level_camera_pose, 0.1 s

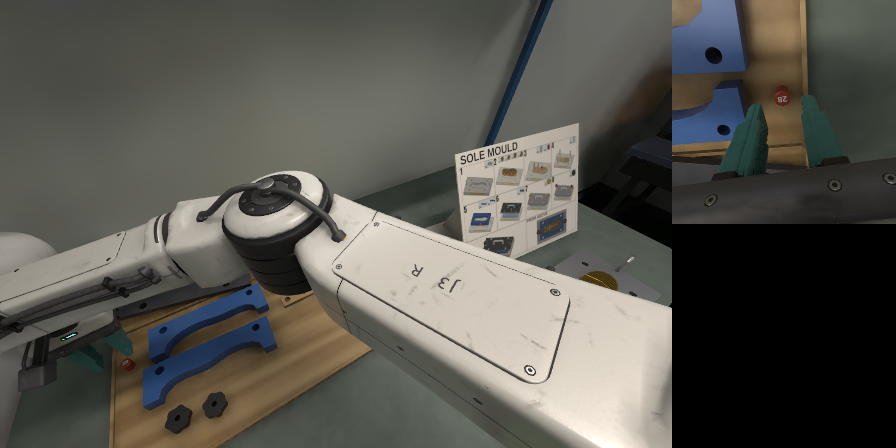R -384 472 191, 0 100 0, -81 0 -58, 33. Base. Head -35 42. Camera 540, 0 67 74, 100 0 0
R404618298500600500419500442033 B500500500 E500500

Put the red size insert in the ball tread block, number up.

R404621298500600500417500444033 E501500
